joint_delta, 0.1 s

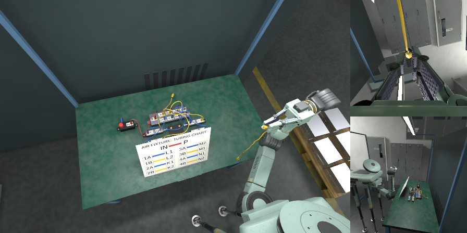R joints 39 97 1 79 135 -101 12, 512 -22 596, -11 98 -14, -97 -8 24, 12. Torso joints 597. Base. Camera 375 437 1189, 39 -19 -90, -28 -96 8

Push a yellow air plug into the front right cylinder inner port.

R500499500499500499499488 B549464500
